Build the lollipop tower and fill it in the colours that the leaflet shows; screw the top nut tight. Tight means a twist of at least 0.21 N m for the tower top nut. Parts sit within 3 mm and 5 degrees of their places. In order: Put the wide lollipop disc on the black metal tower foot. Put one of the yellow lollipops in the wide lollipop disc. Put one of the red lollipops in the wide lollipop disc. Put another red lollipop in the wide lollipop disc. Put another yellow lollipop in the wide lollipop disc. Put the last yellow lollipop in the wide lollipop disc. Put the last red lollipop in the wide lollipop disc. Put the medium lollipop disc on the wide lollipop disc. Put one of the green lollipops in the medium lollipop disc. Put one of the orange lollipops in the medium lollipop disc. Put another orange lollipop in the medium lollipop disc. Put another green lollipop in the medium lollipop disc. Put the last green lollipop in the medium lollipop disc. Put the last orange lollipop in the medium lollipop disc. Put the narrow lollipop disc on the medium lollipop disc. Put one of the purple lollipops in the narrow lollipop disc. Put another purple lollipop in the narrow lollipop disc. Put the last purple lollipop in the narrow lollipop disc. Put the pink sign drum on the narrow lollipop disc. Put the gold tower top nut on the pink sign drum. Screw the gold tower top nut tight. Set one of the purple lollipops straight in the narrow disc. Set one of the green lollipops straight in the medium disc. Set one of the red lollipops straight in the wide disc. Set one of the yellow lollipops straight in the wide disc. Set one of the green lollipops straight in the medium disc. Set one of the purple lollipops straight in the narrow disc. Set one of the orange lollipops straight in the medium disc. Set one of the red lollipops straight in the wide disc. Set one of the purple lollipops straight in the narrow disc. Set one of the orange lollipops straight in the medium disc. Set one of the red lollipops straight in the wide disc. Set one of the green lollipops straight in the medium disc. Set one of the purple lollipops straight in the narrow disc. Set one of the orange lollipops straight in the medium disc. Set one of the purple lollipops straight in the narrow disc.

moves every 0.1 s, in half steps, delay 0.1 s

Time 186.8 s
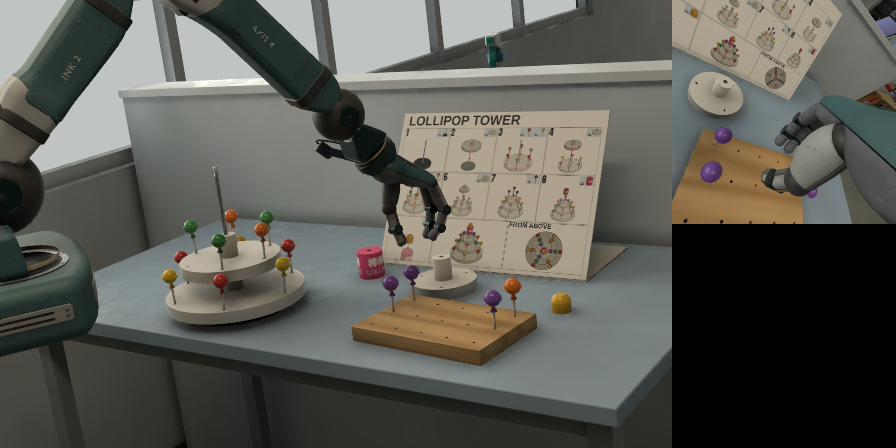C515 R519611633499600499591502542033t515523624i521571626m504571625e437497592

R608536451503516497500
R599534456500512497500
R581528464500510497500
R553530475501508498500
R529538485
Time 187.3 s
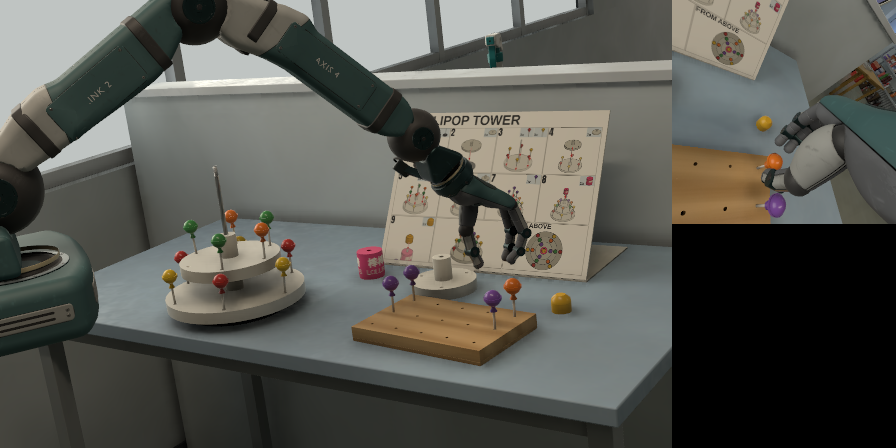C515 R545620622499600500596501529033t515523624i521571626m504571625e452513589

R512542492
R504540498
R500528500
R500514500
hold
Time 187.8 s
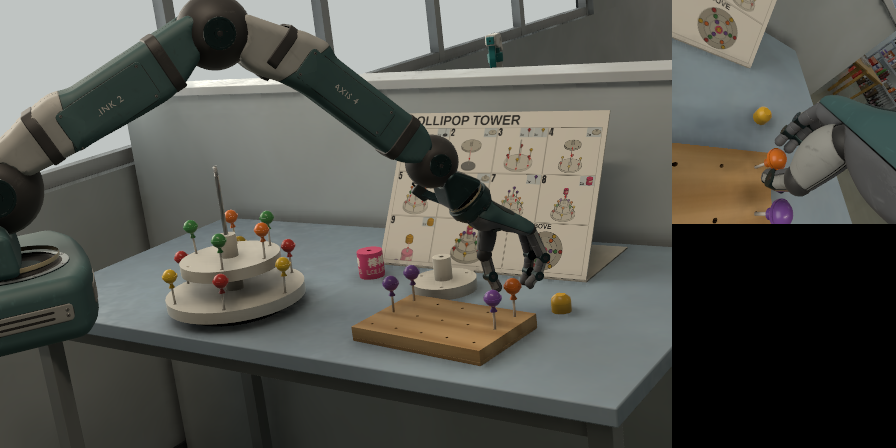C515 R549629620499600500596501527033t515523624i521571626m504571625e457521589

hold
hold
Rt500504500i500494499m500495500
hold
Ri500494500
Rt500503500i500496500m500495500
